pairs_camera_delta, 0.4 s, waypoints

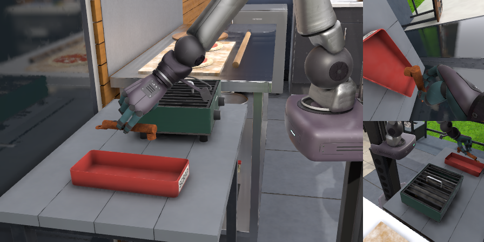R -132 9 1027, -53 59 61, -47 39 -79, 15, tips 15 33 124, 23 63 125, 7 62 125, -10 43 56, -22 42 51. Base. Camera 1345, -4 -93 -37

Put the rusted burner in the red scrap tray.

position x=+13 y=+56 z=-15 rotation rx=-3.6 ry=-10.6 rz=-6.0 grip=-15 thumb thumb_x=+1 thumb_y=+21 thumb_z=-8 index index_x=-1 index_y=-10 index_z=-3 middle middle_x=-1 middle_y=-10 middle_z=-4 ring ring_x=+0 ring_y=+0 ring_z=+0 little little_x=+0 little_y=+0 little_z=+0 | base forward=+0 left=+0 turn_left=+0.0
